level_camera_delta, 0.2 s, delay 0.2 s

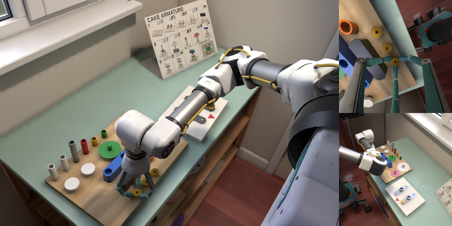R -50 793 469, 0 100 0, -5 0 -100, 23, tips 0 -19 198, 15 9 198, -16 9 198. Base. Camera 830, 5 69 73, 100 -7 0

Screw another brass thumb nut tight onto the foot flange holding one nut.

R500493500500500500485t500508498i489494496m511494496
